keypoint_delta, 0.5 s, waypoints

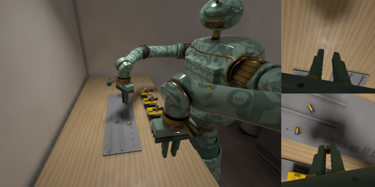R -84 399 654, -1 100 0, -65 -1 76, 11. L 93 349 274, 0 100 1, -99 0 -17, 18. Base. Camera 495, 1 47 88, 100 -1 0

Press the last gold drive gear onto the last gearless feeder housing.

R640501477502499522502499479 L500500500500500500500500500 B500500500
